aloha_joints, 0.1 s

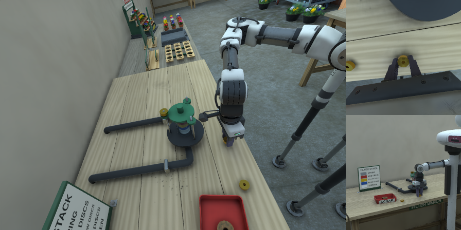R joints 36 95 -92 123 93 -85 69, 608 173 27, 0 0 -100, 29 -96 0, 28. Torso joints 568. Base. Camera 673 526 534, 23 -68 -70, -97 -14 -19
[0.632, 1.659, -1.613, 2.146, 1.617, -1.484, 1.213, 0.26, 0.568, 0.000, 0.000, 0.000]

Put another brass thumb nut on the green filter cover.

[0.636, 1.682, -1.540, 2.135, 1.679, -1.531, 0.855, 0.01, 0.569, 0.000, 0.000, 0.000]
